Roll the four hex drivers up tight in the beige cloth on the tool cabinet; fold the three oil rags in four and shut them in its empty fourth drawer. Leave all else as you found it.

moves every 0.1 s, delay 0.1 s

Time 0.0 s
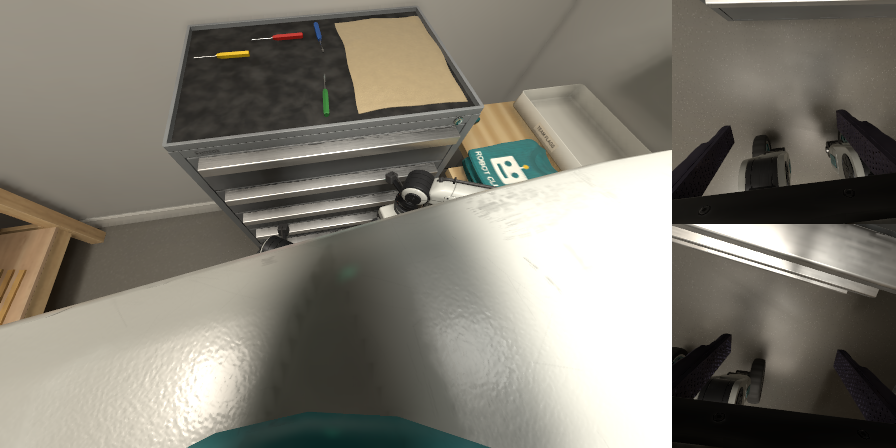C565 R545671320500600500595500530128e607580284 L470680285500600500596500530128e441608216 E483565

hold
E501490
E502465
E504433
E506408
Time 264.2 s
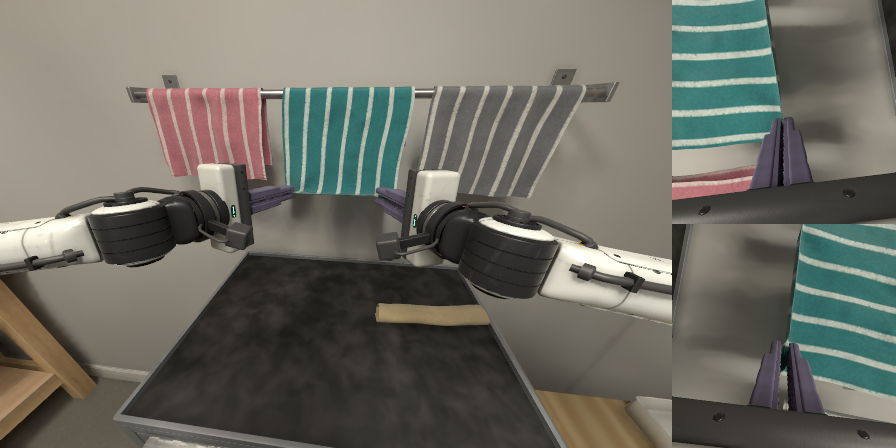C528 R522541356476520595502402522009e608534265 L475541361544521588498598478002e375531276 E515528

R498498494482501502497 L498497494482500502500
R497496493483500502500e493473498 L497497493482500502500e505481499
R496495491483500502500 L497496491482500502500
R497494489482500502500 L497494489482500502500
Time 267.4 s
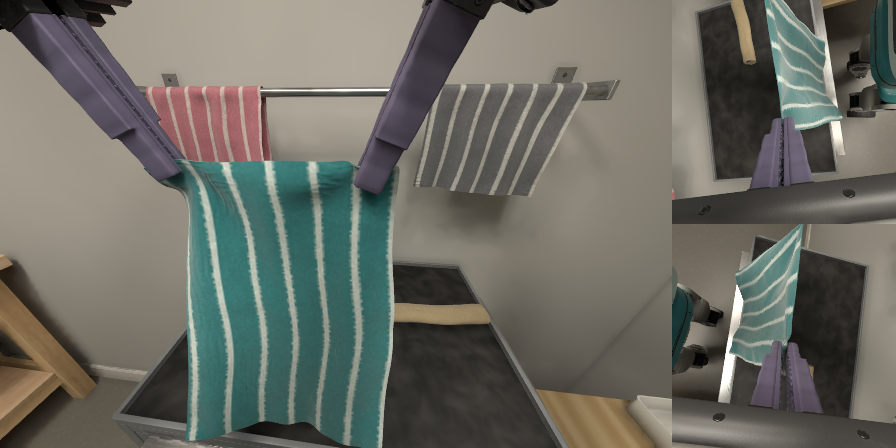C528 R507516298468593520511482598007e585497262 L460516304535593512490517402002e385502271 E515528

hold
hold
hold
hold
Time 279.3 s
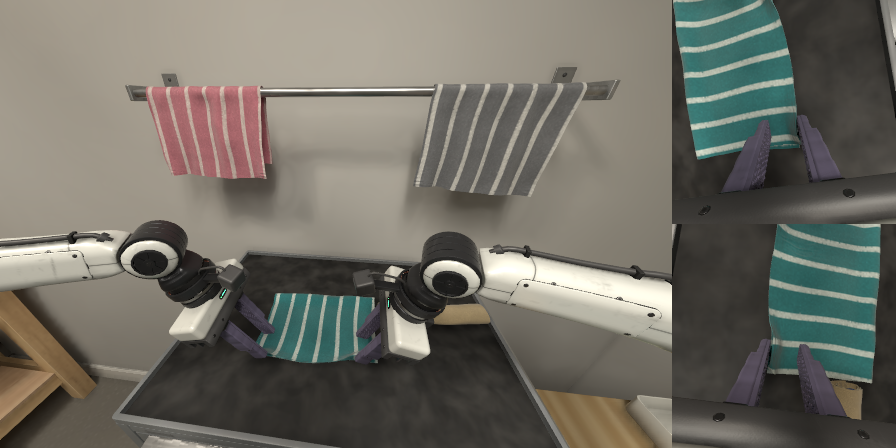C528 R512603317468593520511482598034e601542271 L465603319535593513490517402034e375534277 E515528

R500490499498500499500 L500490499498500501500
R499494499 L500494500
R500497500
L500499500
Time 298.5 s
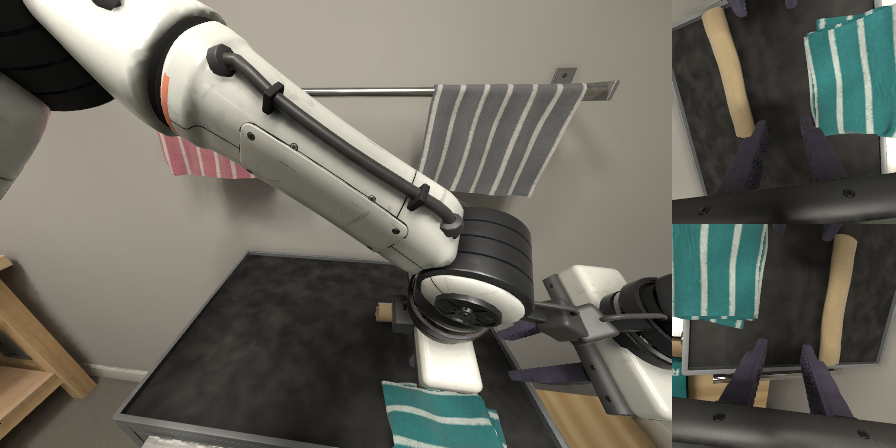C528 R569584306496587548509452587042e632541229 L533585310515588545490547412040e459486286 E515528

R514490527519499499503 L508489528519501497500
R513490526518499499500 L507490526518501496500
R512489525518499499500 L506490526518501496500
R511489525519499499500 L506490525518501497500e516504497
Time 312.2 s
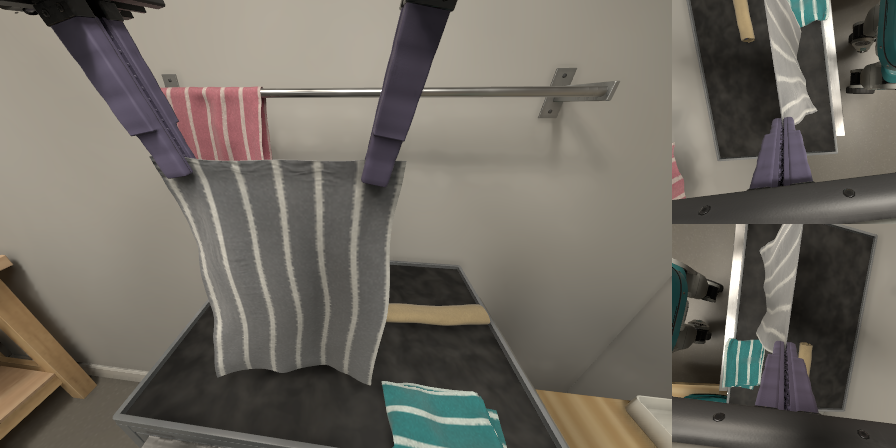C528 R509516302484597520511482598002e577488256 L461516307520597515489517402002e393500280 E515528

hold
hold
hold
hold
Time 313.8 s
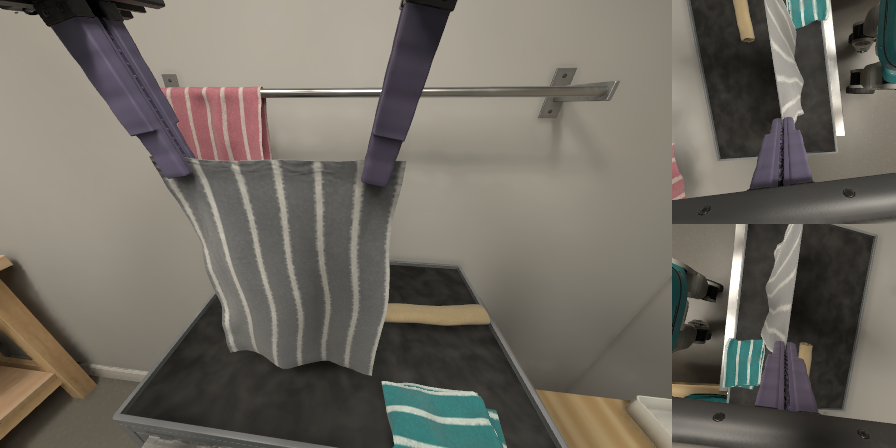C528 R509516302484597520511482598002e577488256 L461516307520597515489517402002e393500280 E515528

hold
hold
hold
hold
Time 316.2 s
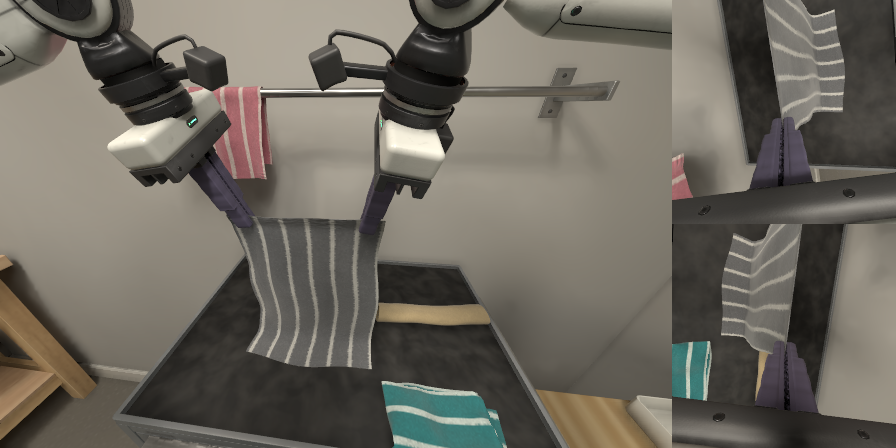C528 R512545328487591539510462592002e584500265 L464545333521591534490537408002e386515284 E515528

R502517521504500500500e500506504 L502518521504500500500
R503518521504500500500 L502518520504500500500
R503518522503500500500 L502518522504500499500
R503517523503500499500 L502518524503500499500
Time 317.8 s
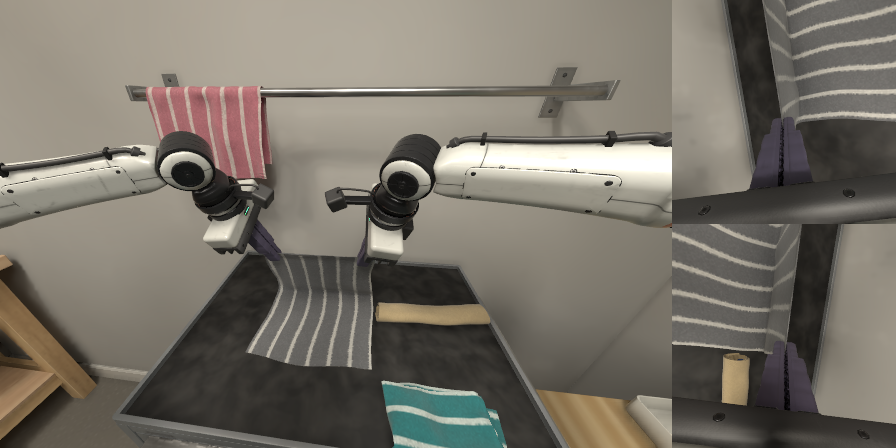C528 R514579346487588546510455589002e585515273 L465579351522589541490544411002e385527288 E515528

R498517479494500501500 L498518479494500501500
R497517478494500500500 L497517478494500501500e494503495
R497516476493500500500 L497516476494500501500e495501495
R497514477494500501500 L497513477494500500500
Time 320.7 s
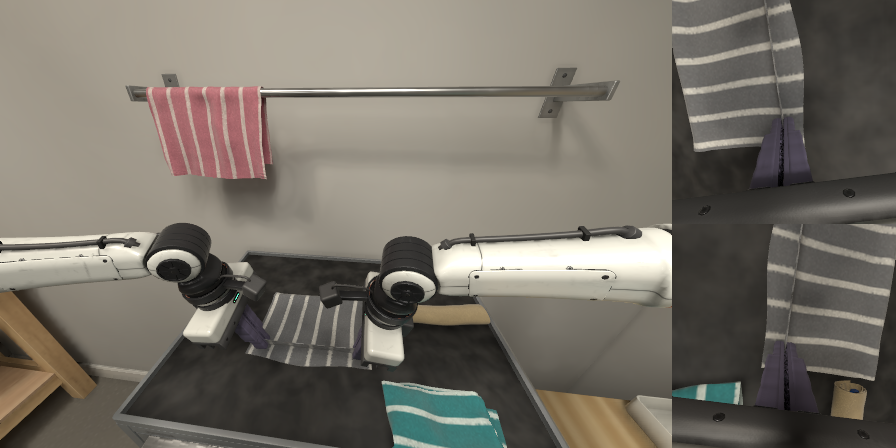C528 R511608317485596523511479597002e589525275 L463608322520596518490521403002e379536283 E515528

hold
hold
hold
hold
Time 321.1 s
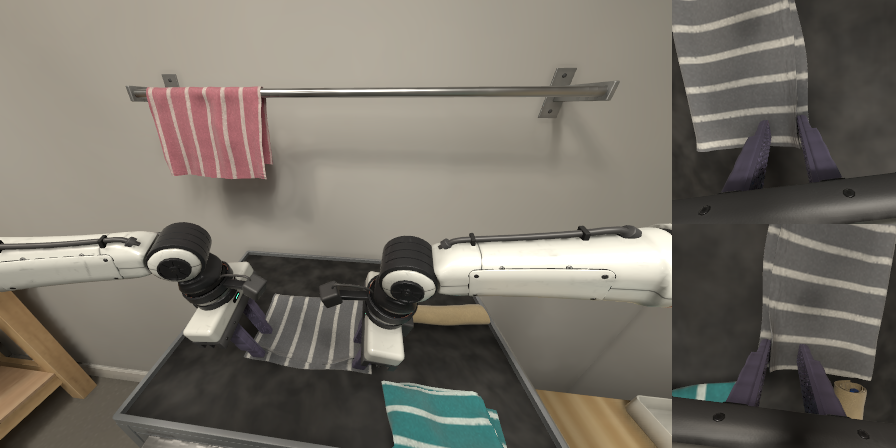C528 R511608317485596523511479597034e589525275 L463608322520596518490520403034e379536284 E515528

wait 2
R500499500 L500499500
R500496500 L500496500
R500491499499500501500 L500491499499500500500
R500487498498500501500 L500487499497500501500e502493502
R500485498497500500500 L500485499497500501500e503491502
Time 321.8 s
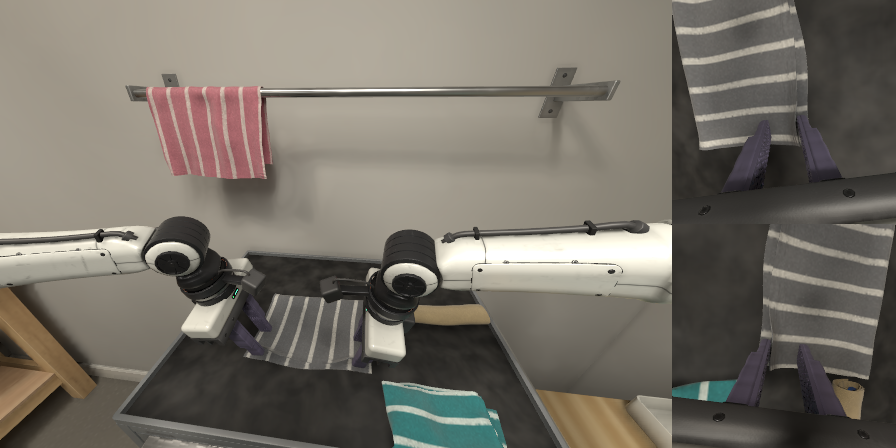C528 R511605317484596521511480597034e590524274 L463605322519597516490518402034e380535284 E515528

R499485499497500500500 L500485499498500500500e501494500
R499489499498500500500 L499488499498500500500e501496500
R500493499499500500500 L499493500
R500496499 L500497500
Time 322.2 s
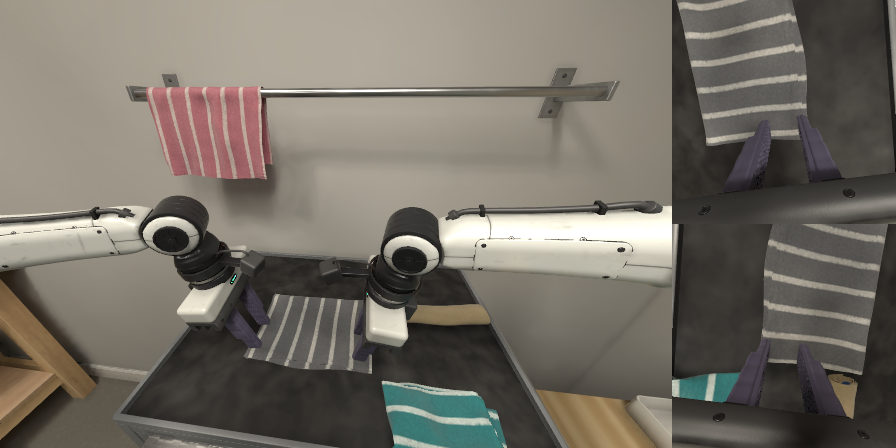C528 R511600316484597518511484598034e589522274 L463600321519597513489516402034e380533284 E515528

hold
R500500500
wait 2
R499500500499502500500 L501500502499502500500
R498499499499505501500 L502499505499504500500
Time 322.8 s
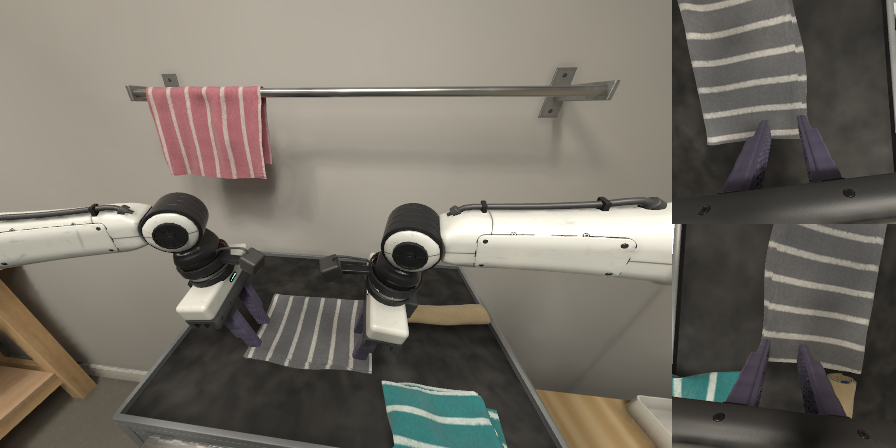C528 R511599316484597518512484598034e589522274 L463599321519597513489515402034e380532284 E515528

R496498499499509501500 L504497510498509501500
R494496498498513502500 L507496514498514501500
R492496498497516502500e490493502 L508496516497517501500
R492497498497517502500e489492502 L508497516497517502500
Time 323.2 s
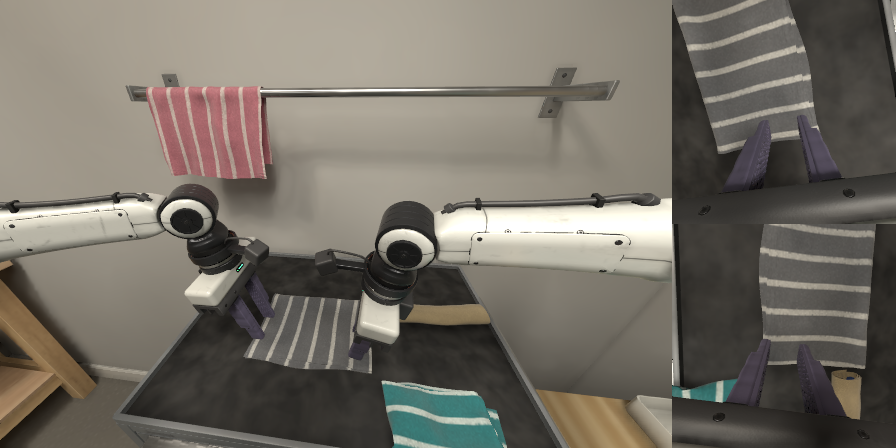C528 R509598315485597518528487595034e586520274 L465598326520598507473512404034e385531289 E515528

R492498499497516502500e490494502 L508498515497517502500
R492498499497516502503 L509498514497517501503
R491498499497516502500 L509499513497517501500
R491499499497516502500 L509499511498516501500
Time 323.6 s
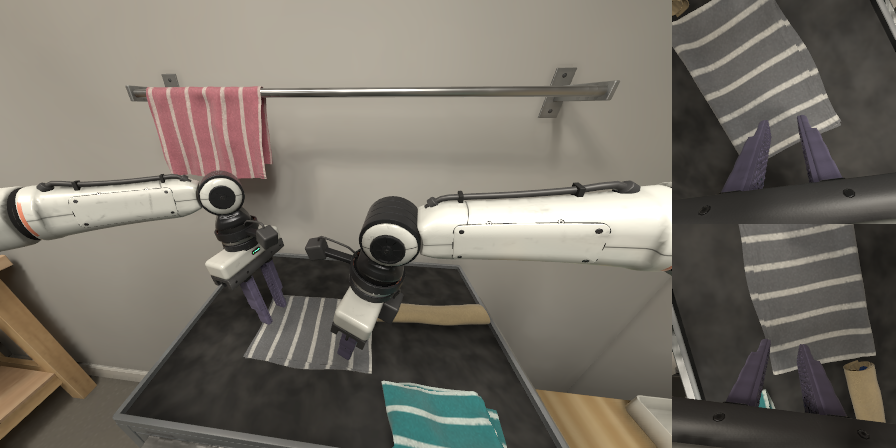C528 R506597315487598517548492587034e583518275 L468597332518598498451507413034e391530295 E515528

R491499500498516502500 L510499510499516501500
R491500500498516502500 L511500510500517502500e519497512
R491501501498516501500 L512501510502517502500e519496511
R491501502499517501500 L513502509503517502500e519496510
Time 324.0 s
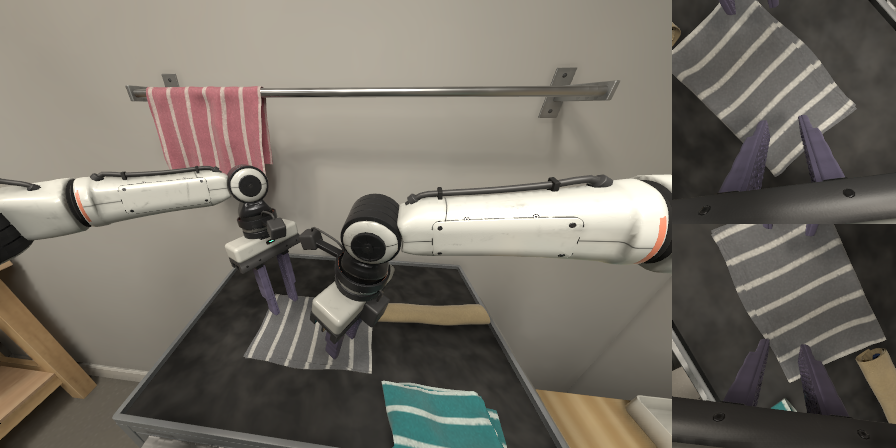C528 R501597315488598516571497571037e577517277 L473597337514599491428503430037e402529303 E515528

R490502502500517501500 L514503509503517502500
R489503502500516500500 L516504509503516502500
R489504503499516500500 L517504509504516502500
R489504503499517501500 L516504508504517501500
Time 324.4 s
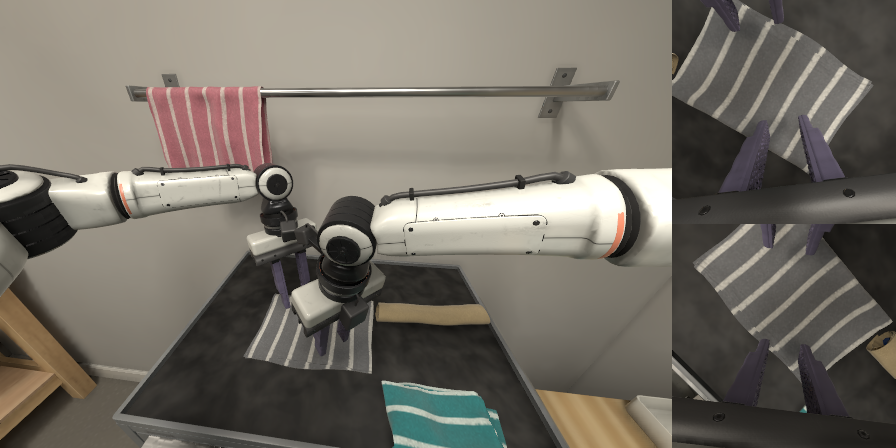C528 R497598315492598518585498553037e572516278 L479598341509599492414503448037e409528306 E515528

R490505503500517501500e483497501 L516505508503517501500
R490505504500516501500e482497501 L515506507503516502500
R490505504500516501500 L513506506503516502500
R491506503499516501500 L512506506503517502500
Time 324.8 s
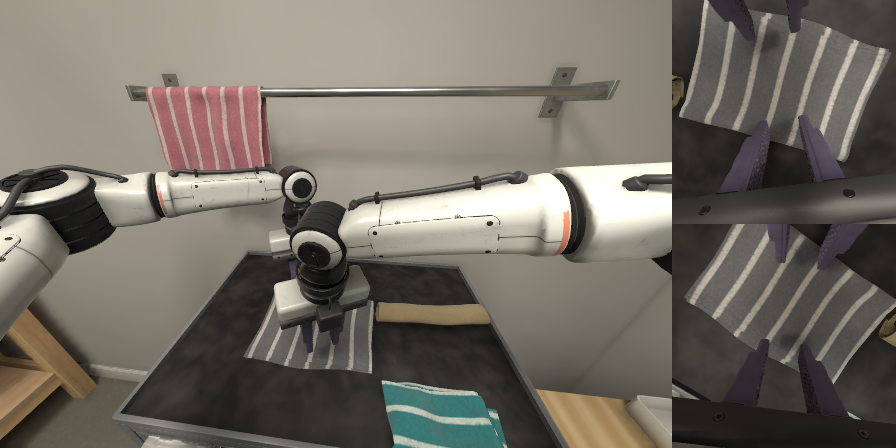C528 R492600317496598519596499527037e562515279 L486601345504600495403502475037e420529310 E515528

R492506502499516501500 L510506505503517502500
R494506502500516500500 L508506504503516501500e509499502
R496507501500514500500 L505507503503513501500
R497507501500511501500 L503507502502508501500
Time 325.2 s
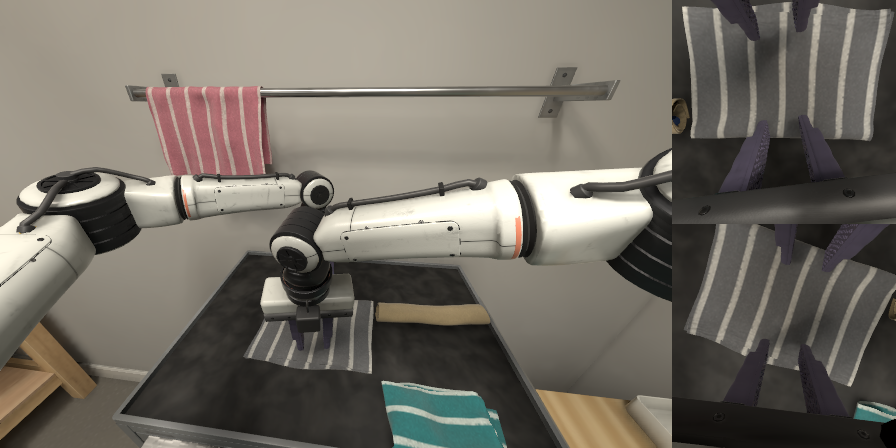C528 R489603318499598518600500505037e557516279 L490603347501600498400500498037e424530311 E515528

R497508500500507501500 L502509501501505500500
R498509501500505500500 L502510502500503499500
R498510500500503500500 L501511501500503500500
R499511500500503500500 L501511501500503500500
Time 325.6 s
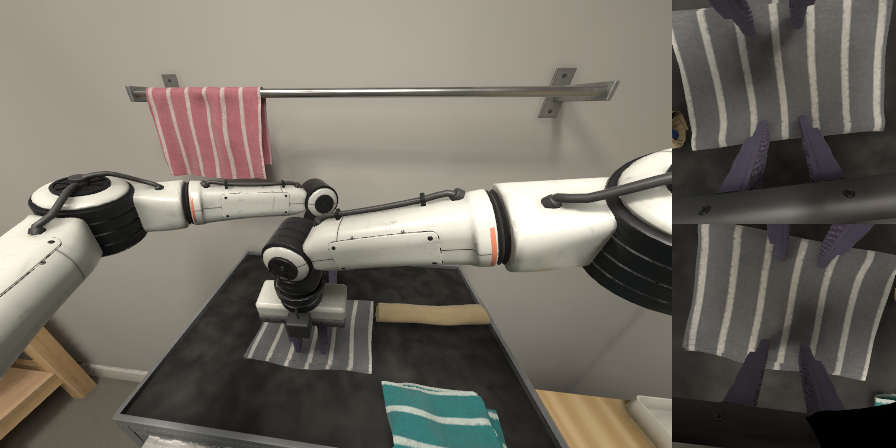C528 R488607318501598518600500491037e554519280 L491608347500600500400500508037e426532312 E515528

R500509500 L501509500
R499505500500501500500 L500506500500501500500
R499503500 L500504500
L500504500
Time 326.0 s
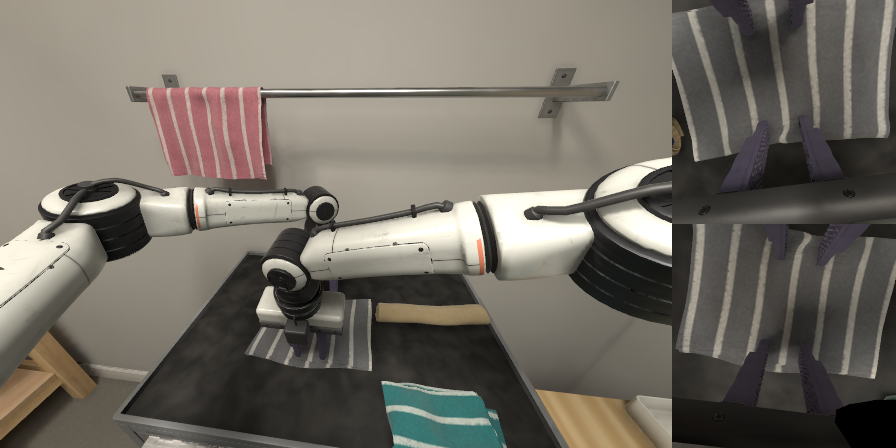C528 R487610318502598518599500489037e553520280 L492610348500600500401500511037e426533313 E515528

hold
R500502500500500500493 L499504500500500500493
hold
hold
hold
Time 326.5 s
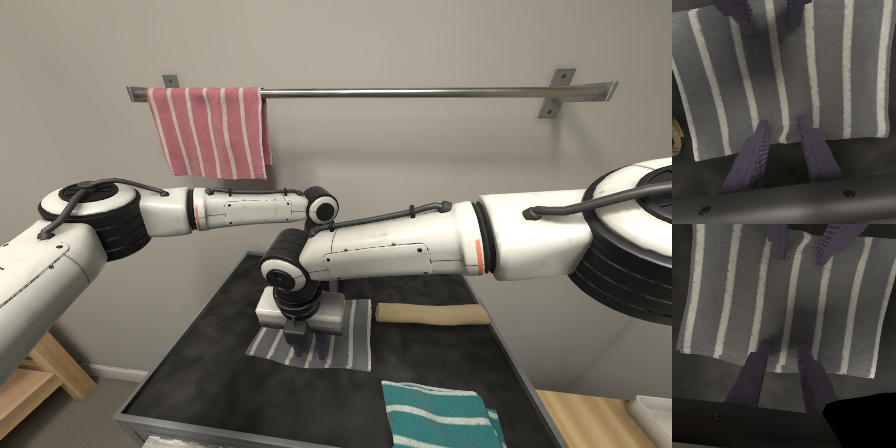C528 R488610318502598518599500488030e553520280 L492610348500600500401500511030e426533313 E515528

R500502501499500500495 L500504500499500500495
hold
hold
hold
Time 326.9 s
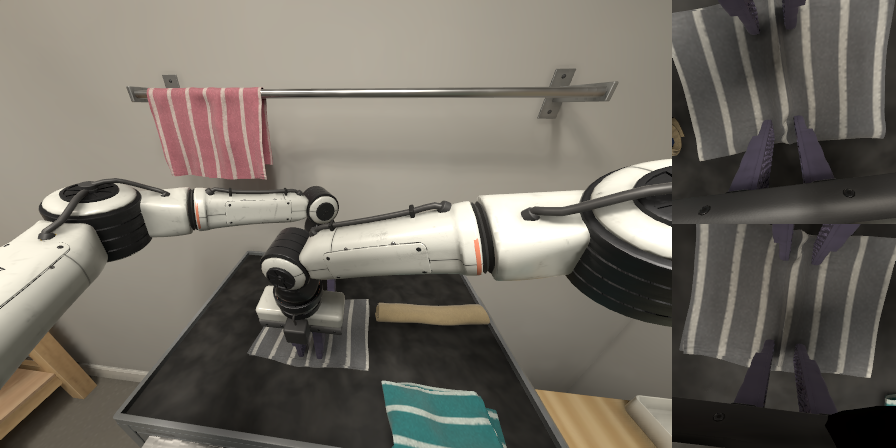C528 R488610319502598518599500488026e553520281 L492610348500600500401500511026e426533313 E515528

R500502500500500500495 L499504500500500500494
hold
hold
hold
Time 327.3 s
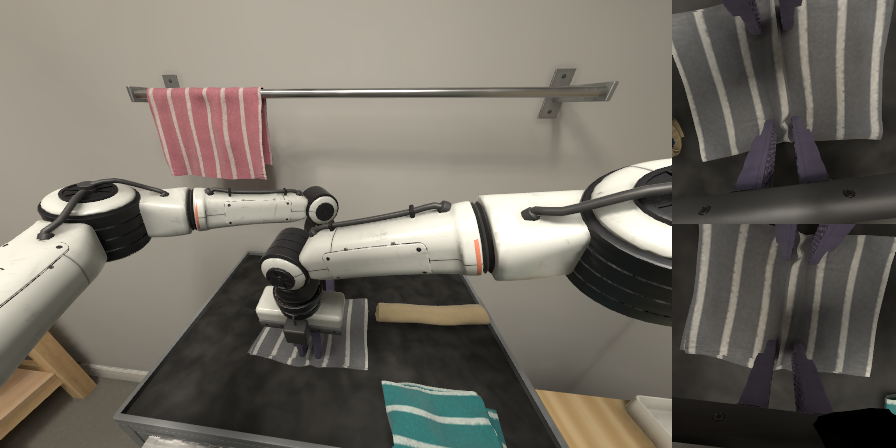C528 R488610319502598518599500488021e553520280 L492610348500600500401500511020e426533313 E515528

R500502500500499500494 L500504500499499501495
hold
L499504500500500500500
hold
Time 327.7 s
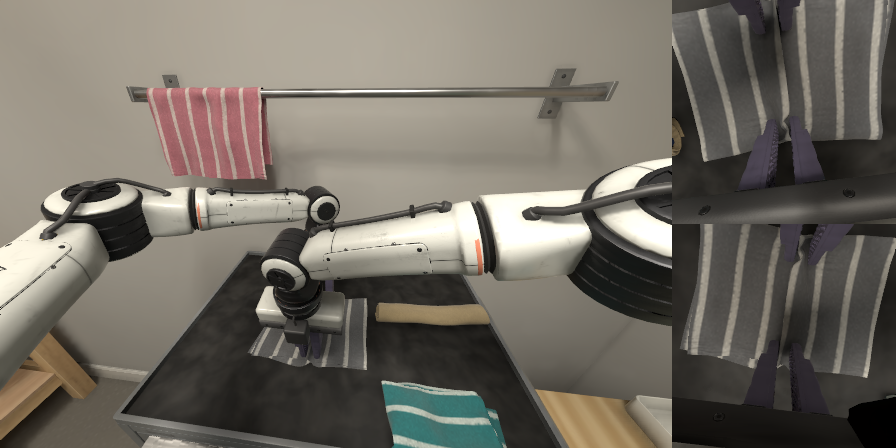C528 R488610319502598518599500489015e553520280 L492610348500600500401500511016e426533313 E515528

R500503500500500500495 L499504500500500500494
hold
hold
hold
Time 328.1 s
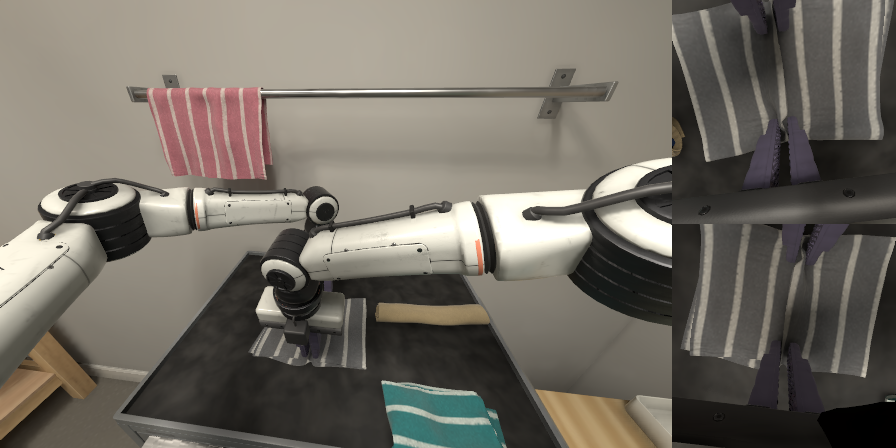C528 R488610319502598519599500488010e553520280 L492610348500600500401500511011e426533313 E515528

R500503500499500500497 L499504501499500500496
L499504501499500500504
R500503500499500500503
R500503500500499500497 L499505500500499501504
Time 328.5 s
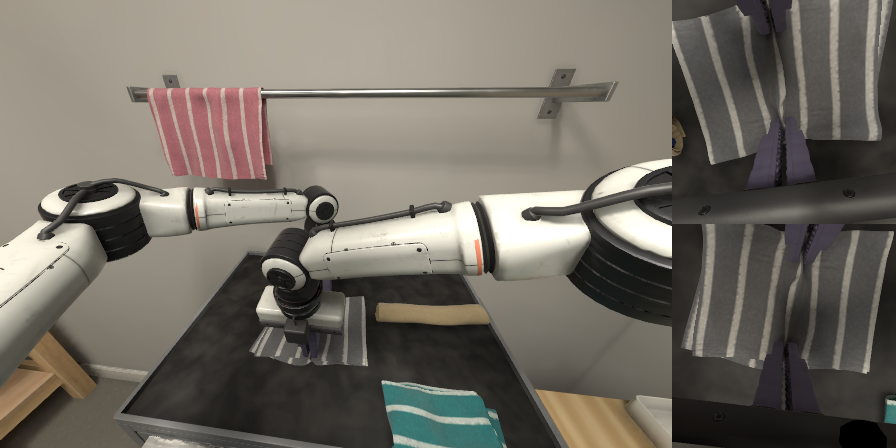C528 R488610319502598518599500488005e553520281 L492610348501600500401501511006e426533313 E515528

hold
hold
R500503499499500500504
L499505501499500500504
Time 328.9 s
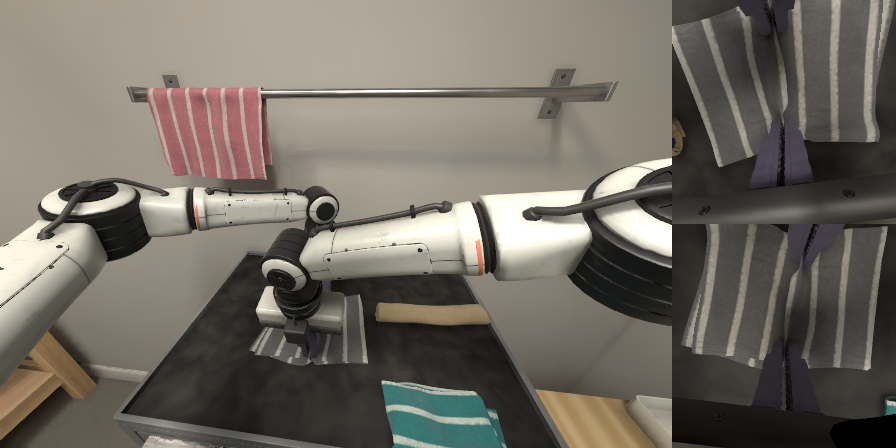C528 R487610319502598518599500489002e553520281 L492610348500600500401500510003e426533313 E515528

R500503500499500500504
hold
hold
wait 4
R500501499e498497499 L499503501
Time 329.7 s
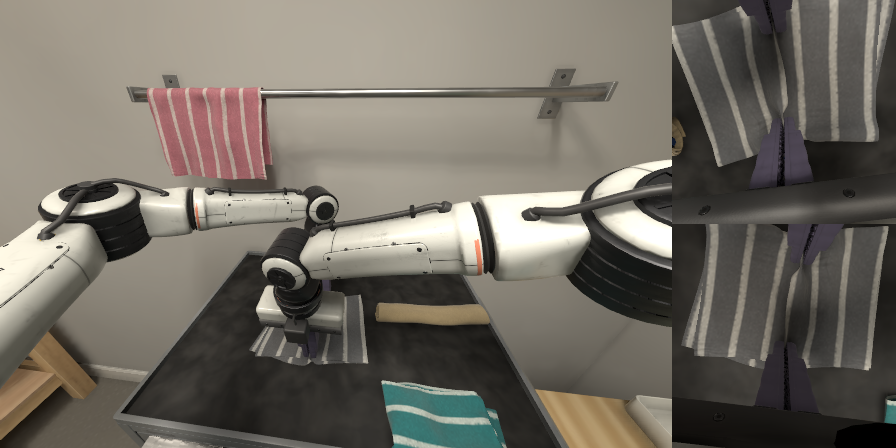C528 R487610319502598518599501488003e553520281 L492610348501600500401501511003e426533313 E515528

R500498499 L499500501500500501500
R500493500 L499495501
R500488500 L499489501
R500486500 L500484500
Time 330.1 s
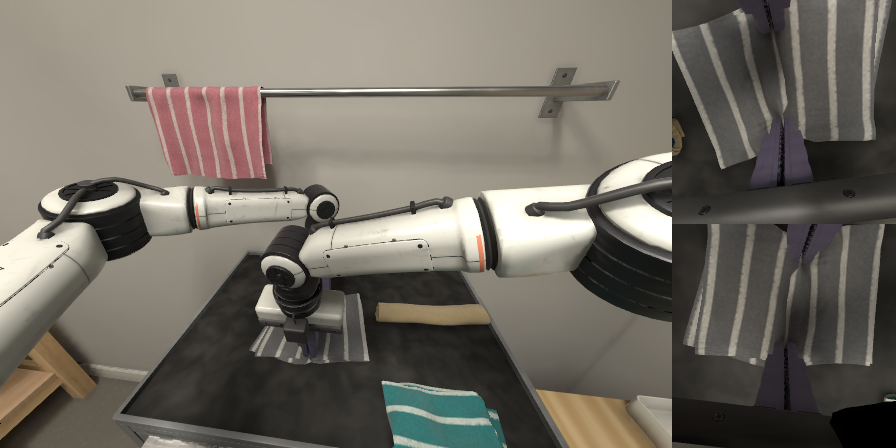C528 R487607318502598518599500489003e553518279 L492608347500600500401500511003e426532312 E515528

R500486500 L500484500
R500486500 L500485501e500490498
R499487501 L500486501
R499490500 L500490500
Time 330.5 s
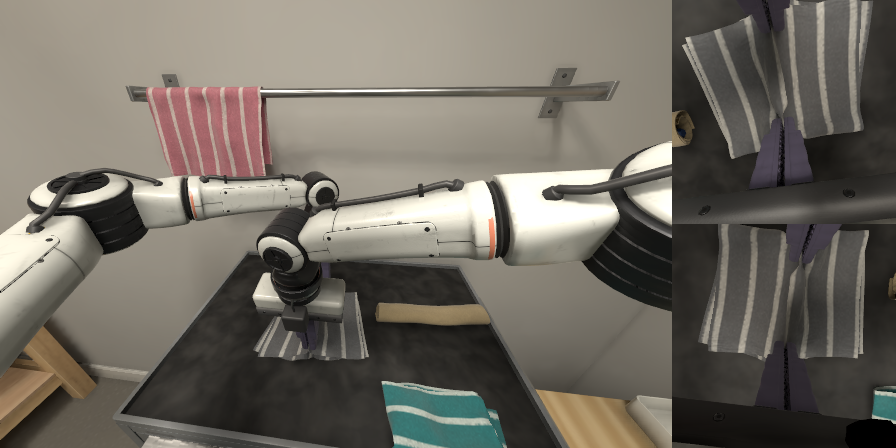C528 R487602318502598518599500488003e554516279 L492602348500600500401500511003e426530312 E515528

R500494500 L500494500
hold
hold
hold
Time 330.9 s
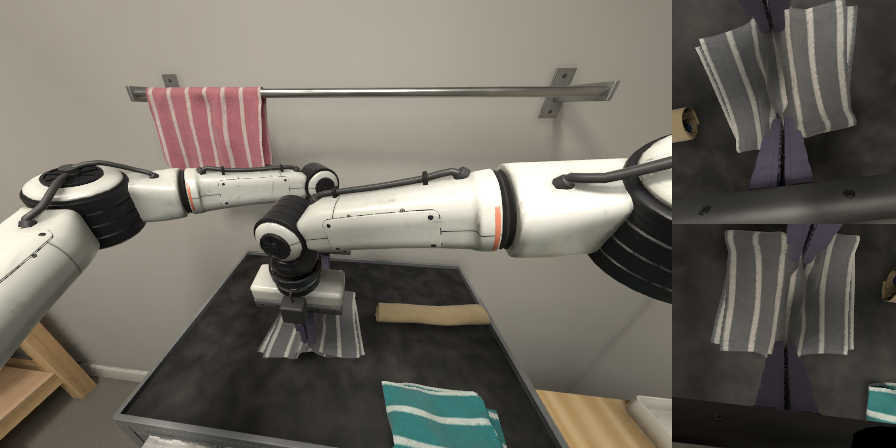C528 R487599319502598518599500488003e554515278 L492599348500600500401500511003e426528311 E515528

R500500500500500500540
R500500500500500500540
R500500500500500500540
R500500500500500500538
hold
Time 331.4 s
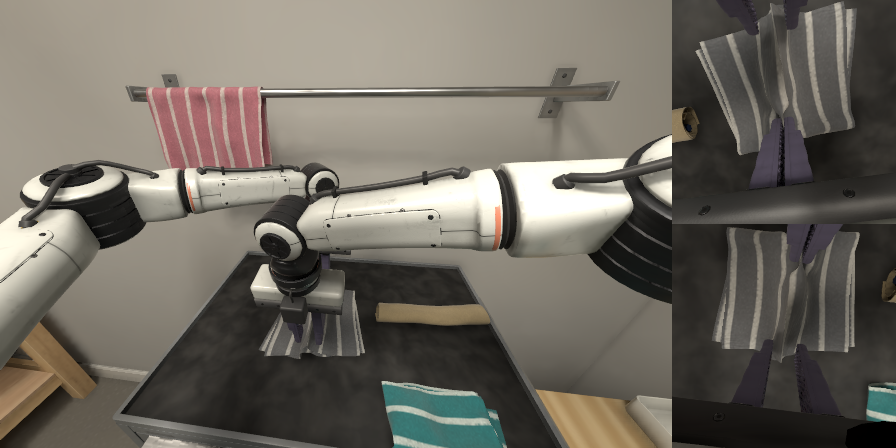C528 R487599319502598518599500489043e554515278 L492599348500600500401500511003e426528312 E515528

hold
hold
hold
hold
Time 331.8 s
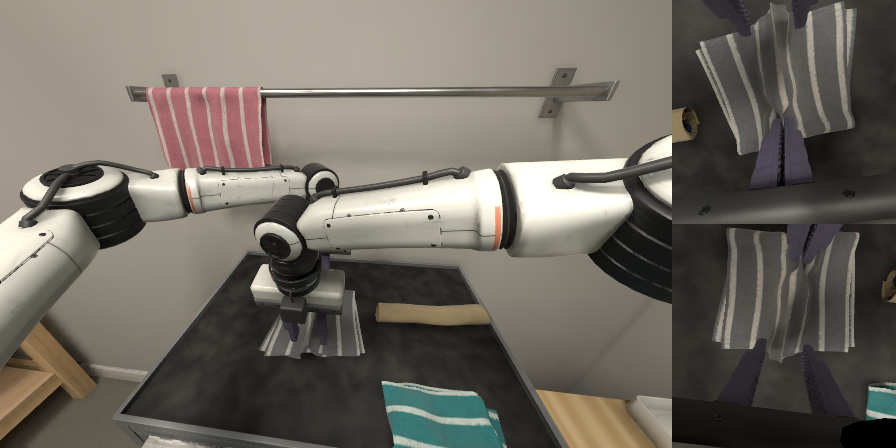C528 R487599319502598518599500489045e554515278 L492599348500600500401500511003e426528312 E515528

hold
R500501500
R500502500
R500504499
R500506499
R501507500
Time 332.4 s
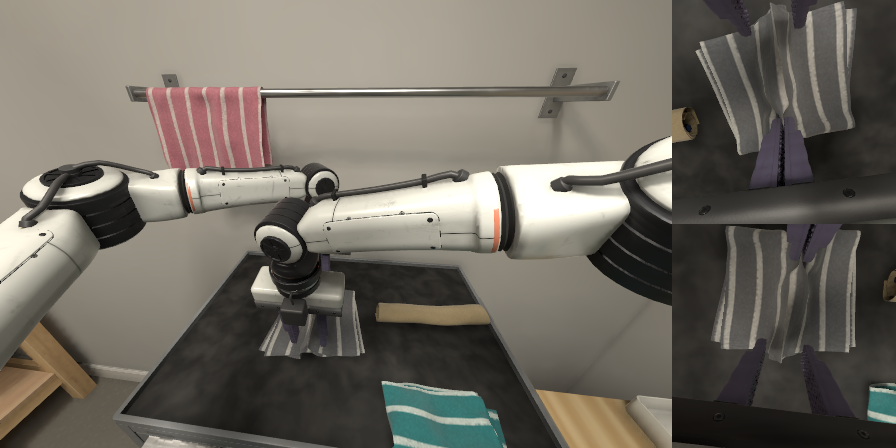C528 R487600318502598518599500489045e554516279 L492599348500600500401500511003e426528312 E515528

R501508500
R501507500
R501504500
R500502500
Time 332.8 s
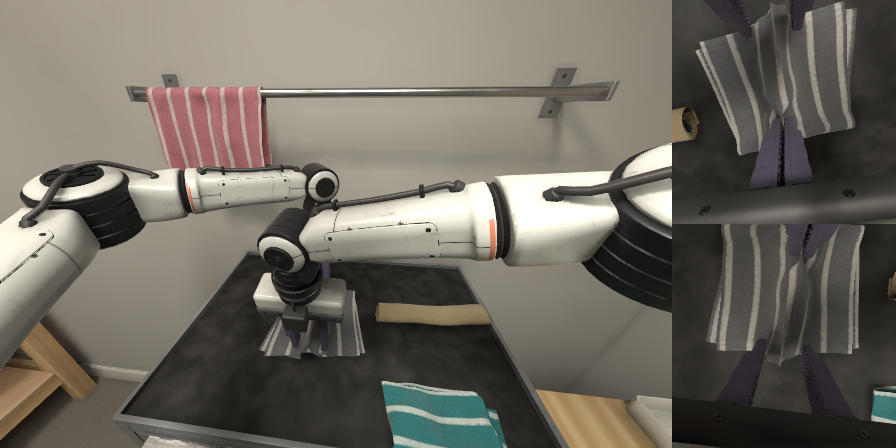C528 R488603318502598518599500489045e554517279 L492599348500600500401500511003e426528311 E515528

hold
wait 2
R500501500
hold
R500502500
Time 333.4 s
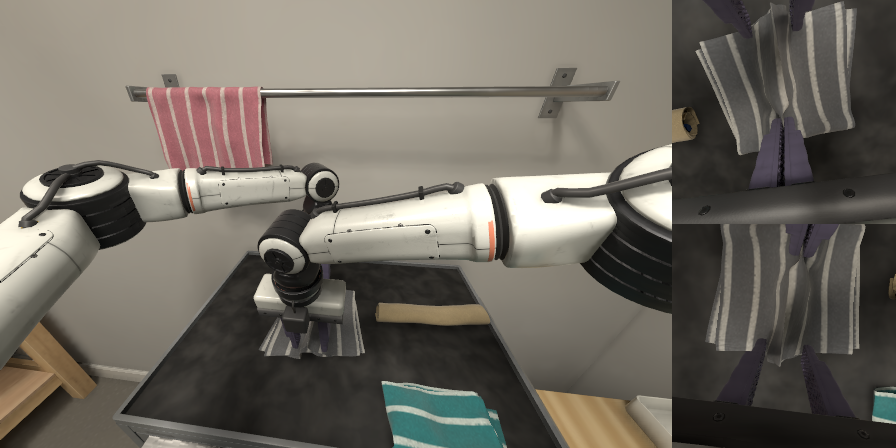C528 R488604318502598518599500488045e554517279 L492599348500600500401500511003e426528312 E515528

R499503500
R499503500
R500502501
Re498497499
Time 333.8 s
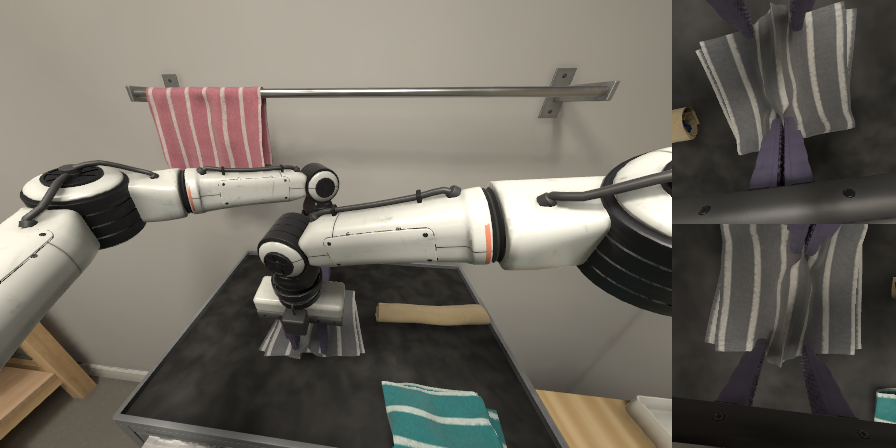C528 R487605318502598518599500489045e553518279 L492599348500600500401500511003e426528311 E515528

R500501500
hold
R500500500500500500493
hold
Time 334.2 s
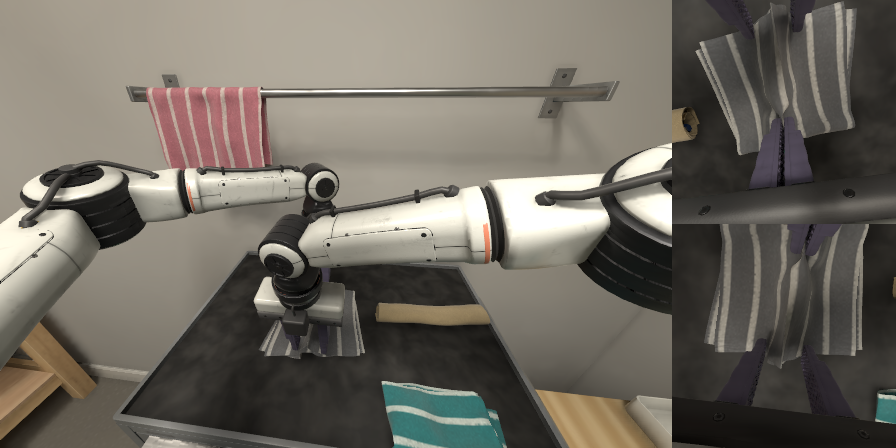C528 R487605318502598518599500489045e553517279 L492599348500600500401500511003e426528311 E515528

hold
hold
R500500500500500500496
hold
R500500500500500500493
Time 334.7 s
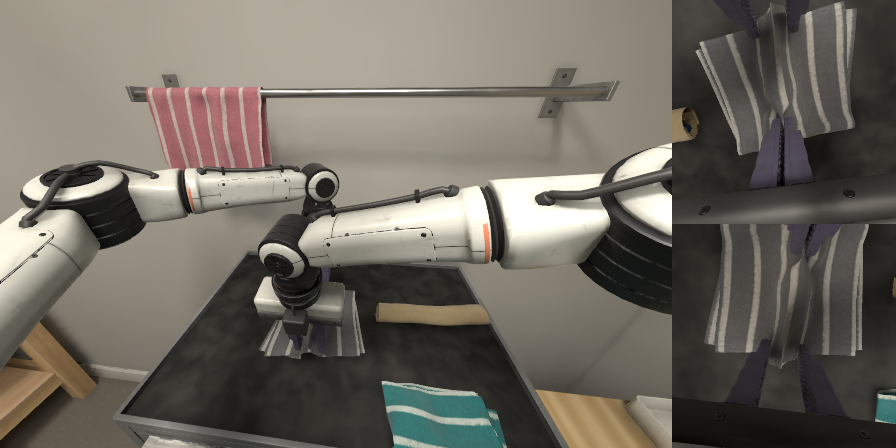C528 R487605319502598518599500489035e553517279 L492599348500600500401500511003e426528312 E515528

hold
R500500500500500500493
hold
R500500500500500500493
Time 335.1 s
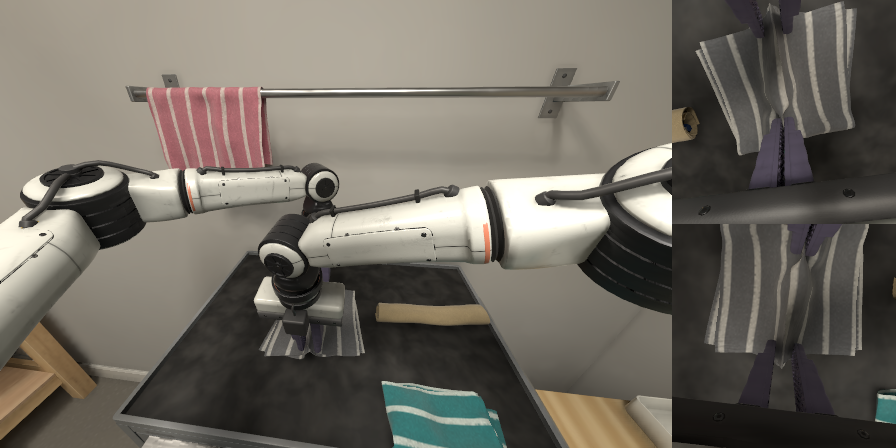C528 R487605319502598518599500489021e553517279 L492599348500600500401500511003e426528312 E515528

hold
hold
hold
R500500500500500500495
hold
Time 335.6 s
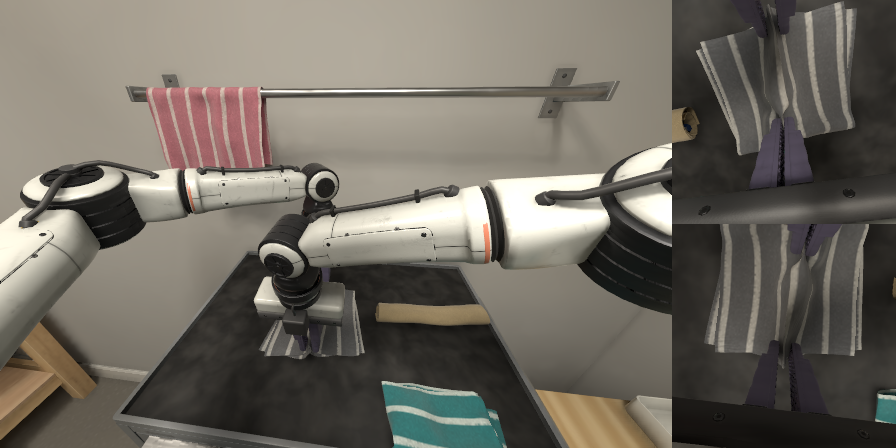C528 R487605319502598518599500489007e553517279 L492599348500600500401500511003e426528312 E515528

R500500500500500500497
hold
hold
hold
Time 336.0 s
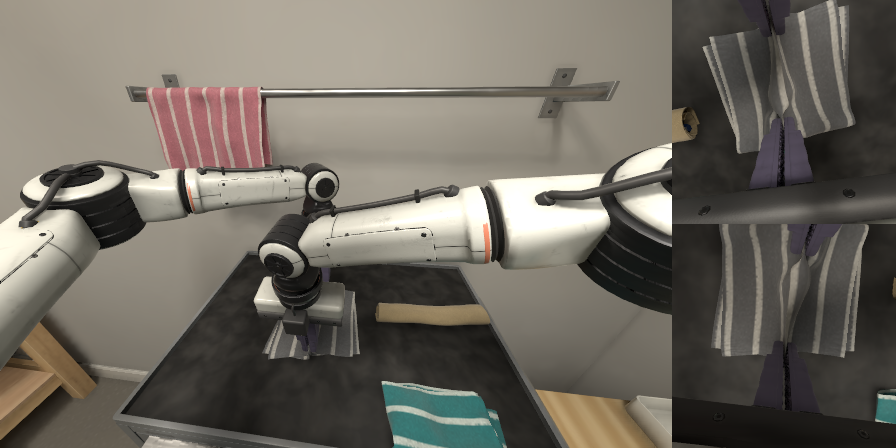C528 R487605319502598518599501489004e553517279 L492599348500600500401500511003e426528312 E515528

R500500500500500500497
hold
hold
R500500500500500500504
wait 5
R500496500 L500496500
R500490500 L500490500
R501481500 L500482500
R501474500 L500476500
R502472500500499500500 L501471500500496501500
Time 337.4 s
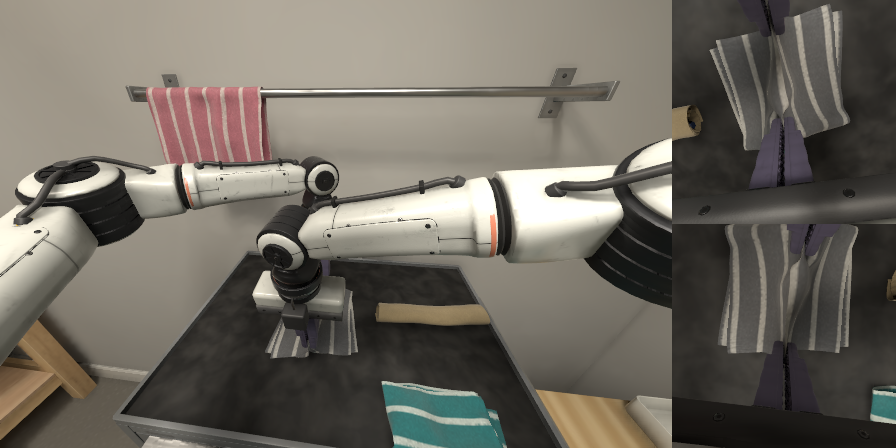C528 R488600318501598518599501489004e554515278 L491595348500600500401500511003e426527311 E515528

R503472500500497500500 L502470499500492501500e505484496
R508472499499493500500 L503471498500489500500e506483496
R512472498499490500500 L504473498500487500500
R516476497499488500500 L506482497500485499500
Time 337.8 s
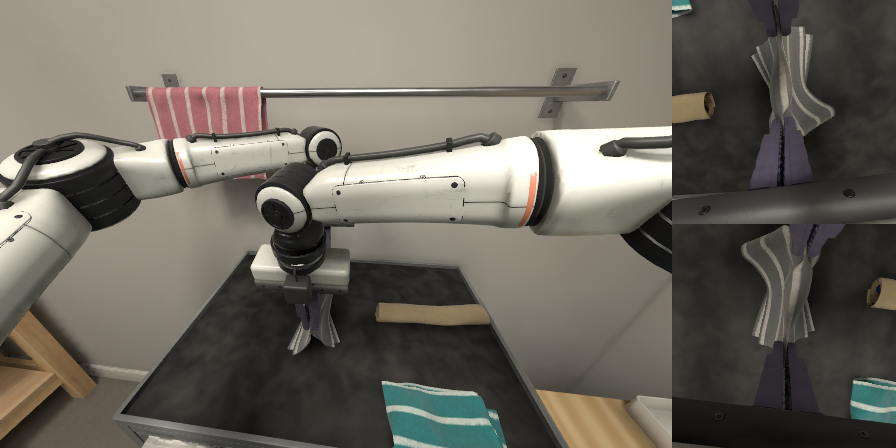C528 R490586318500598517600501496004e559509276 L492581347499600500400499497003e429519309 E515528

R520482498499488499500e520491494 L508491496500484498500
R522489499499486498500 L508496496501484497500
R522495499500484497500 L509497495501484497500
R524498498500483496500 L510498493501483497500
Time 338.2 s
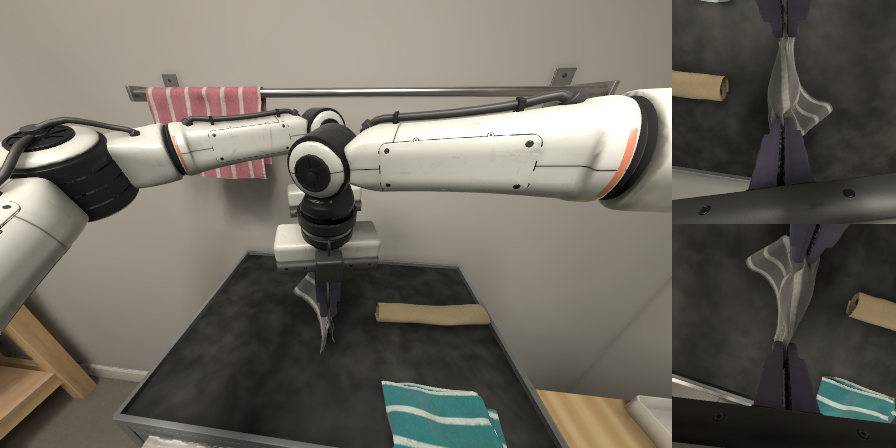C528 R499579318498599516599499516004e569507274 L496576346502600501404503474003e429517309 E515528

R526498499500482496500 L511499492500483497500
R528498499500482496500 L511499491500483496500e499494498
R529498499500483496500 L512498490501483496500
R530498499501483496500 L513498489501483497500
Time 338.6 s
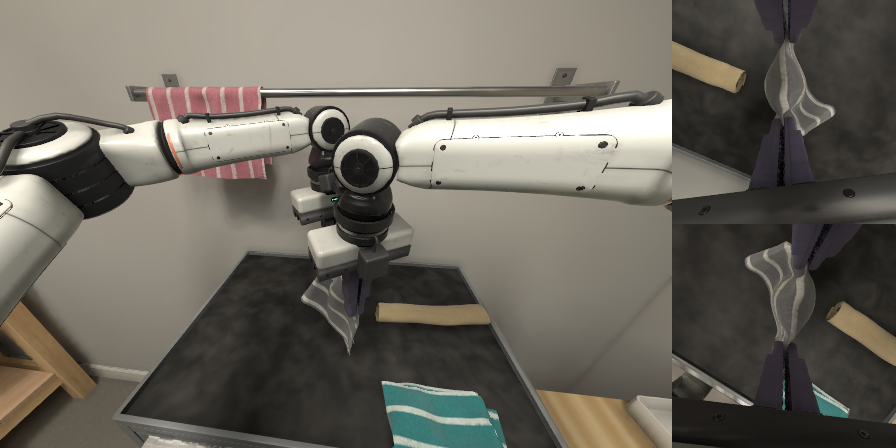C528 R511578317499599516590494542004e580509272 L501576342507600503414508450003e428515308 E515528

R530499499501483496500e524501491 L513499489500484497500
R530500498500483496500e523501490 L514500489500484497500
R530500498500483496500e523503490 L513500488501483497500
R529499498501483496500 L513500487503484497500
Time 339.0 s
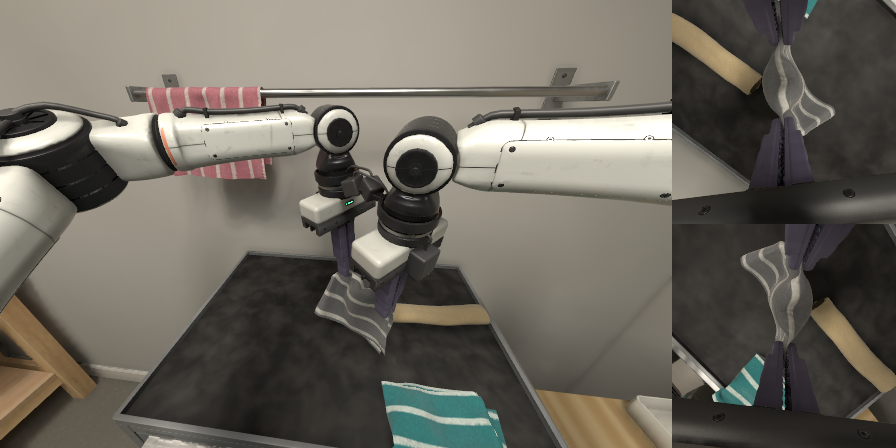C528 R524578317500598518576489564004e591510268 L507575337510599507430512430003e429513307 E515528

R527499498502483495500 L514500487504485497500
R526500497504483495500 L515500485505485497500
R526500497505483495500 L515500484505485497500
R526500495505484496500 L515499482505485497500e510485493
